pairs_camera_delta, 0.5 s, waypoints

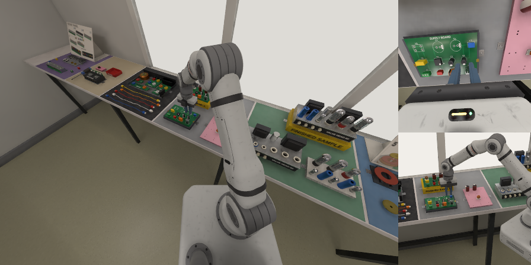R -68 -133 842, 0 60 80, 88 39 -29, 20. Base. Head 0 53. Camera 682, 0 -60 -80

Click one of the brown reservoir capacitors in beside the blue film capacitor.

position x=+172 y=-9 z=-12 rotation rx=-0.1 ry=+0.0 rz=+0.0 grip=+19 | base forward=+0 left=+0 turn_left=+0.0
